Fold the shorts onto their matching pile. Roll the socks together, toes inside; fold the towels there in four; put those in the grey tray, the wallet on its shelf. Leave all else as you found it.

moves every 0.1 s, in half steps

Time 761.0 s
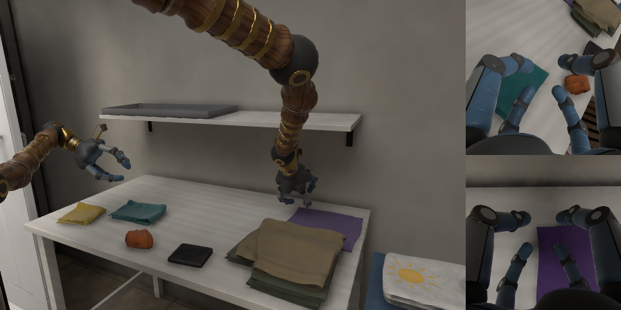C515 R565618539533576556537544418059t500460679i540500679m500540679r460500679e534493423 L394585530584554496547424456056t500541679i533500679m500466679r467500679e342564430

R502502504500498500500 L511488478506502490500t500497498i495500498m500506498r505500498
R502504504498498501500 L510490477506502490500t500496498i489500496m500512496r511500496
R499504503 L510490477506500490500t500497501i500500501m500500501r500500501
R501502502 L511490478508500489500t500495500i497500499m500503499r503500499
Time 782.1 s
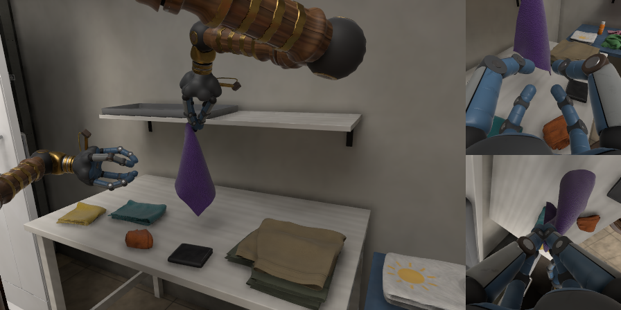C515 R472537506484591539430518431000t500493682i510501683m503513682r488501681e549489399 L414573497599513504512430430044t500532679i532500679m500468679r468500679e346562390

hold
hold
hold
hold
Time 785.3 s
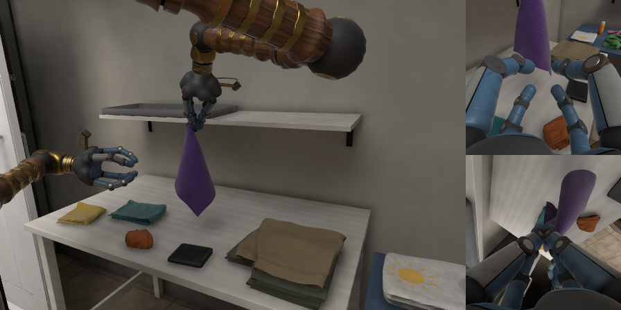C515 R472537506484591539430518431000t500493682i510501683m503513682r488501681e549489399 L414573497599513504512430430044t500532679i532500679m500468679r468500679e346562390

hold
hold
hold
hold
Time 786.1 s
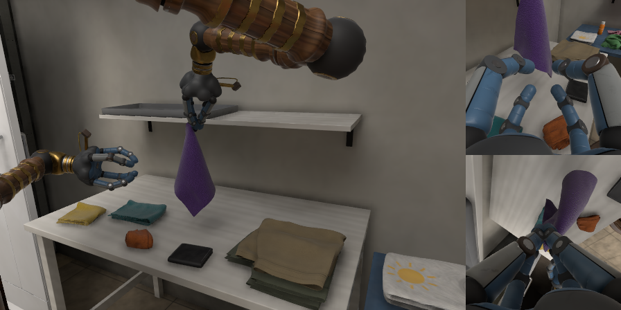C515 R472537506484591539430518431000t500493682i510501683m503513682r488501681e549489399 L414573497599513504512430430044t500532679i532500679m500468679r468500679e346562390

hold
hold
R497498499501496497500 L499500498
R497498499502490495500 L504500498501502497500
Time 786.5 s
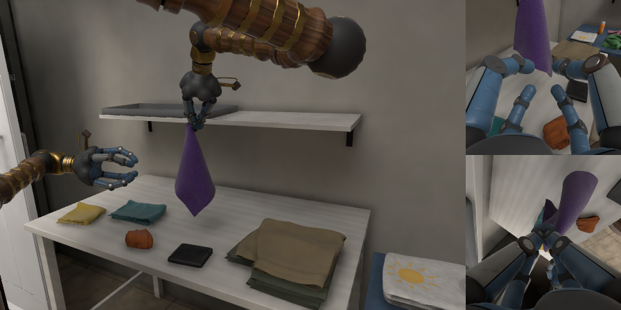C515 R472537506485591539432519429000t500493682i510501683m503513682r488501681e549489399 L415573497599512504511430430044t500532679i532500679m500468679r468500679e346562390

R496498497502486495500 L506500499
R496498497503482494500 L508500498500504500500
R499498498503480492500 L508500498
R498498496503482492500 L509500500502504499500
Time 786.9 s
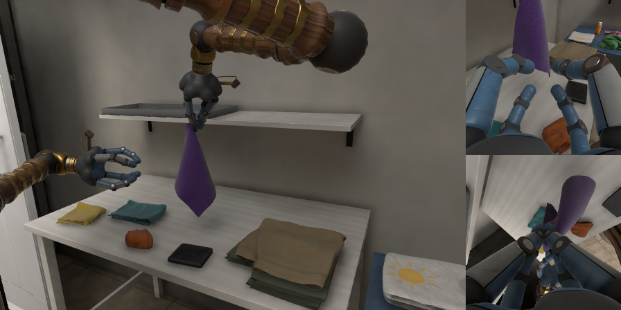C515 R472537506484591539444524421001t500493682i509501683m503513682r488500681e550486400 L417573497599512501509430429044t500532679i532500679m500468679r468500679e346563392

R496498497503482492500 L509502500
R497496499503480492500 L509502500502502499500
R497496499503480492500 L510502497500504500500
R496498497503480492500 L510500497500504500500
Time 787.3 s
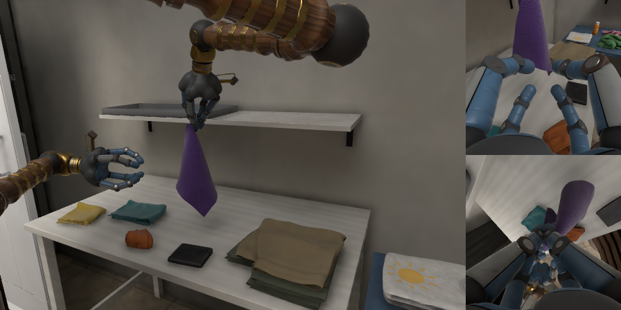C515 R472536506484591538458529414001t500493682i509501683m503513682r488500681e550484400 L419574497599511498507430429044t500532679i532500679m500468679r468500679e346563394

R496498497503480492500 L511500499502504499500
R498498496503482492500 L511500499
R498498496503482492500 L511502499499502498500
R496498497503480492500 L510502497499504498500
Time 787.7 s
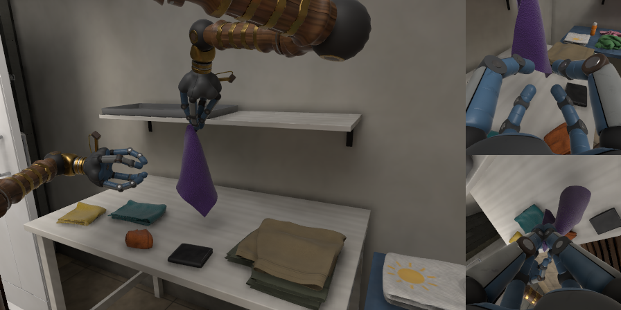C515 R472536505484591538473533409001t500493682i509501683m503513683r488500681e551481401 L422574497599510496504430428044t500532679i532500679m500468679r468500679e346563395

R497498499503480492500 L510500497502504499500
R497496499504480491500 L511500499502504499500
R497496499504482491500 L511502499
R498498496503482492500 L511502499500502500500
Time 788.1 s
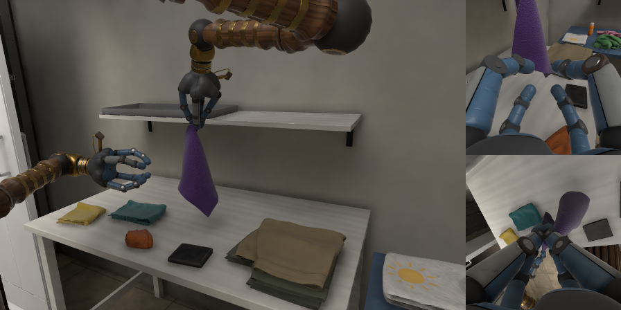C515 R472536506485591538489536408001t500493682i509502683m503513683r488500681e551478401 L425575497599510493502431428044t500532679i532500679m500468679r468500679e346564397

R498498496502480490500 L510502497502504499500
R497498499502480490500 L510500497
R497498499503480492500 L511500499499504498500
R498498496503480492500 L511502499499504498500
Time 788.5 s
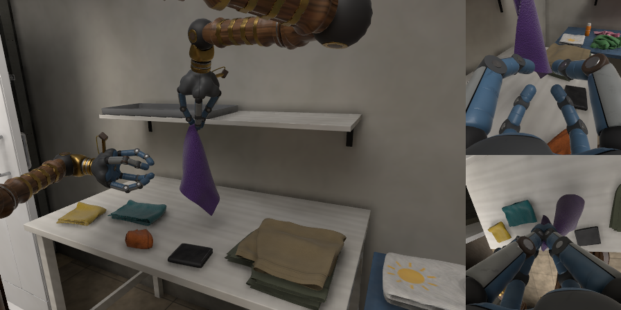C515 R472536505485592537504538408001t500493682i509502683m502513683r488500681e552475402 L428575497599509491500431427044t500532679i532500679m500468679r468500679e346564399

R498496496503482492500 L512502498502504499500
R496496497503482492500e501482506 L512500498
R496498497503480492500 L512500498500502500500
R497498499503480492500 L512502498500504500500
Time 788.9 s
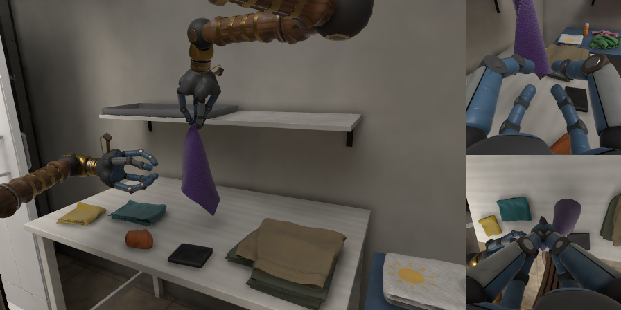C515 R472536505486592537522539411001t500493682i509502683m502513683r488499681e552471403 L431576496599509488497432427044t500532679i532500679m500468679r468500679e345564401

R497498499501480493500 L511502499502504499500
R499498498501480493500 L511500499
R499498498503480492500 L512500498499502498500
R498496496503482494500 L512502498499504498500
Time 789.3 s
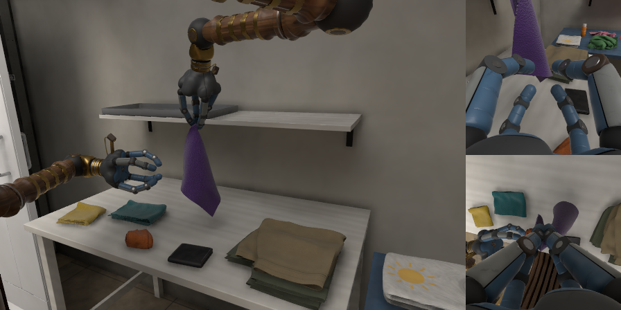C515 R472536505486592536538538416001t500493682i509502683m502513683r488499681e552469404 L434576496599508486495432427044t500532679i532500679m500468679r468500679e345565403

R496496497503482494500 L512502498502504499500
R496498497503480492500 L514502497
R496498497503480492500 L513502500502504499500
R497498499503480492500 L513502500
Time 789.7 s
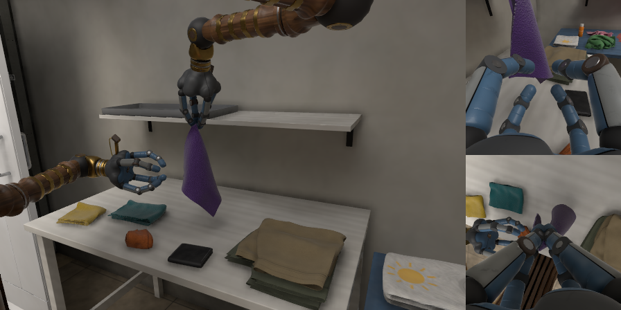C515 R471536505485592535552538423001t500493682i509502683m502513683r488499681e552467404 L438577496598507483492433426044t500532679i532500679m500468679r468500679e346565406

R497498499503480492500 L513500500500502500500
R496498497503482492500 L512502498500504500500
R498498496503482492500 L510502497
R499498498501484493500e499480507 L510500497
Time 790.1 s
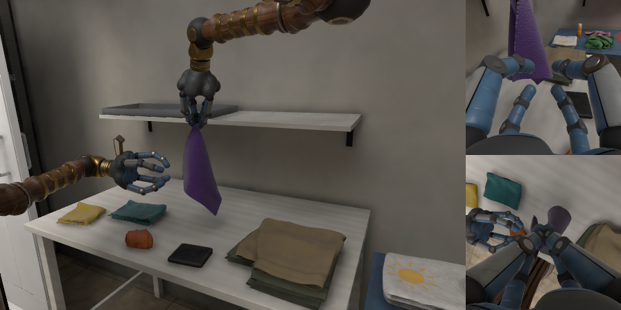C515 R472536505486593535565535433001t500493682i509502683m502514683r488499681e552464405 L441578496598507481491433427044t500532679i532500679m500468679r468500679e346565409

R497498499500490496500e501472506 L508500498502502499500
R496496497501492497500e499466507 L504500500
hold
hold
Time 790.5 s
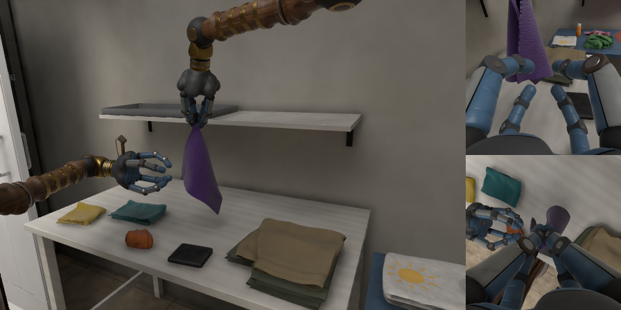C515 R471536505486593535569534436001t500493682i509502683m502514683r488499681e552458406 L442578496598507480490433426044t500532679i532500679m500468679r468500679e346565410

L498498496
hold
hold
hold
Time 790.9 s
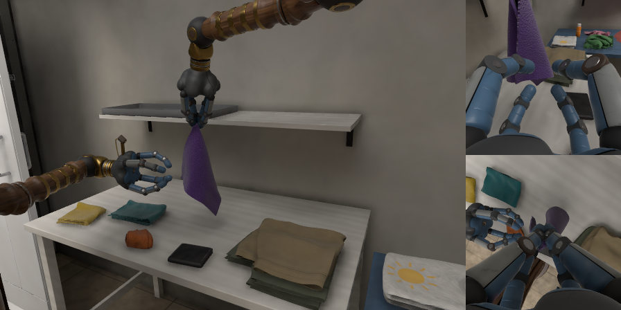C515 R471536505486593535568534436001t500493682i509502683m502514683r488499681e553458406 L442578496598507480490433426044t500532679i532500679m500468679r468500679e346565409

hold
R496500500
hold
hold
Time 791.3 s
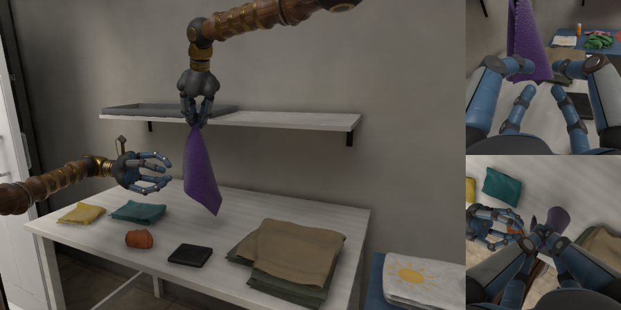C515 R471536505486593535568534436001t500493682i509502683m502514683r488499681e552458406 L442578496598507480490433426044t500532679i532500679m500468679r468500679e346565409

hold
hold
hold
hold
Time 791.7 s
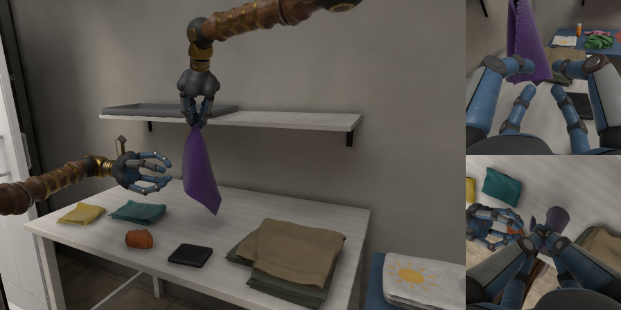C515 R471536505486593535568534436001t500493682i509502683m502514683r488499681e552458406 L442578496598507480490433426044t500532679i532500679m500468679r468500679e346565409

hold
hold
hold
hold
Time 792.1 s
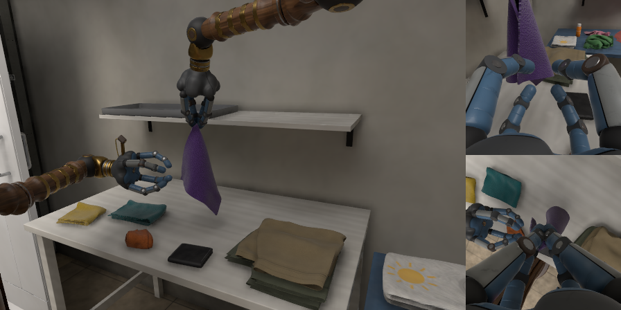C515 R471536505486593535568534436001t500493682i509502683m502514683r488499681e552458406 L442578496598507480490433426044t500532679i532500679m500468679r468500679e346565409

hold
hold
hold
hold
